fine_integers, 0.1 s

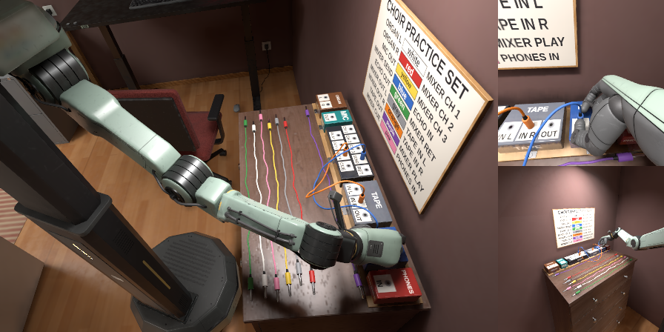R 97 -798 72, 57 4 -82, 6 -100 -1, 7, tips 22 37 128, 24 74 131, 8 54 76, -13 51 67. Base. Camera -319 -712 797, 57 32 -76, 36 -92 -12
9699,-79799,7222,-29713,-857,-9336,737,2242,3744,12849,2418,7365,13093,791,5417,7605,-1342,5144,6710,0,0,0

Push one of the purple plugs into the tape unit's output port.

8570,-79913,8294,-29711,-863,-9342,730,2242,3844,12849,2317,7489,13094,791,5317,8205,-1342,4944,7310,5,0,-5
